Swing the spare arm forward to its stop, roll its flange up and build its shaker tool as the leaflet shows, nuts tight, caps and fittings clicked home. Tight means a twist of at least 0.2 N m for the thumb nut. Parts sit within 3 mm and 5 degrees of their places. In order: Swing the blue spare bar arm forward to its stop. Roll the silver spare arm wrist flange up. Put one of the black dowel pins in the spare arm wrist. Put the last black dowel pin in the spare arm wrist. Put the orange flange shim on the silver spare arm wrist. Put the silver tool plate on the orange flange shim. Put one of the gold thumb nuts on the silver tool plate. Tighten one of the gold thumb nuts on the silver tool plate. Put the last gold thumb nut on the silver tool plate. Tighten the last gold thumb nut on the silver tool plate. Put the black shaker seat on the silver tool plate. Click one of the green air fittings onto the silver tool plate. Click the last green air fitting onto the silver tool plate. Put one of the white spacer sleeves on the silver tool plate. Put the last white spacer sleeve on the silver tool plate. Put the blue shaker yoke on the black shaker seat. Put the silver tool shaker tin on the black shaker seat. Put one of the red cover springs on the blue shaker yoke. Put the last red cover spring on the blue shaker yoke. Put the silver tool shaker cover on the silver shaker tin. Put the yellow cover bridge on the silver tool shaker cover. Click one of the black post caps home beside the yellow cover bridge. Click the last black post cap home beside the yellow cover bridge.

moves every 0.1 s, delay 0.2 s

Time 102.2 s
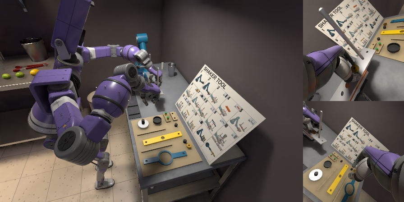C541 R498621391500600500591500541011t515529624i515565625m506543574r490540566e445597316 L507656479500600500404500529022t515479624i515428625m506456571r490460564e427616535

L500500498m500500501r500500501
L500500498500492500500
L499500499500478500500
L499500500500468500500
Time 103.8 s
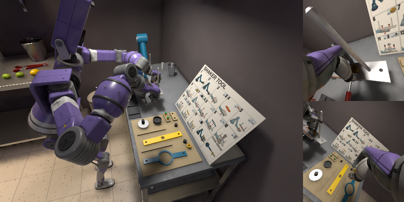C541 R498621391500600500591500541011t515529624i515565625m506543574r490540566e445597316 L507656479500600500429500430021t515478624i515428625m506457574r490460566e442620519

Lt500496500i500504500
Lt500496500i500504500
Li500504500
Lt499497500i500504500
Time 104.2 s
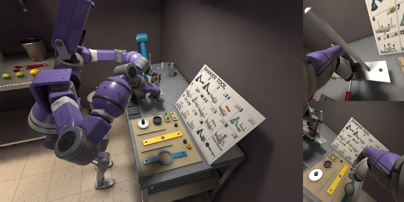C541 R498621391500600500591500541011t515529624i515565625m506543574r490540566e445597316 L507656479500600500429500430014t516474624i515432625m506457574r490460566e442620519

Lt499501500i500504500
Lt500494499i501506499
Lt502479493i503520493m500500498r500500498
Lt504465486i506532485m500500497r500500497
L500500500500503500500t505462482i507535481m500500497
L499500500500507500500t505462482i507536481m500500497r500500497
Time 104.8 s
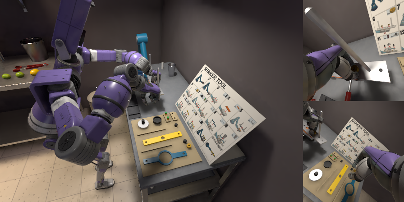C541 R498621391500600500591500541011t515529624i515565625m506543574r490540566e445597316 L507656479500600500428500430009t515471624i515437625m506456572r490460564e442620519

L499500500499510500500t505462482m500500497r500500497
L499500500499511500500m500500497
L499500500500511500500m500500497r500500497
L499500500500510500500
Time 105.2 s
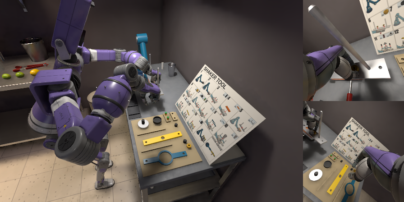C541 R498621391500600500591500541011t515529624i515565625m506543574r490540566e445597316 L506656479500600500420500440008t517470624i515437625m507456569r490460561e439620522

L499500500500510500500t501463482m500500497r500499497
L500500500500511500500
L500500500500509500500m500500497r500499498
hold
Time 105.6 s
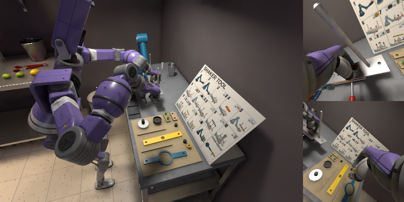C541 R498621391500600500591500541011t515529624i515565625m506543574r490540566e445597316 L506656479500600500412500453008t520469624i515437625m507456565r490459558e437619525

Lt497464483i508537481m500499498r500499499
hold
hold
L500500500500505501500t496464483i508537480r500499499
L500500500500509501500
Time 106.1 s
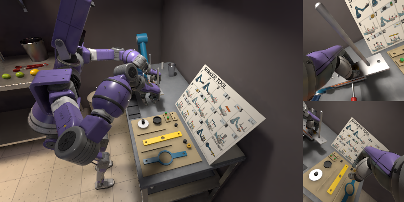C541 R498621391500600500591500541011t515529624i515565625m506543574r490540566e445597316 L506656479500600500410500456008t521469624i515437625m507455563r490458556e436619526

L500500501500511500500
L499500501499511500500e492496509
L500500501499511500500t493464483
L500500500500510500500
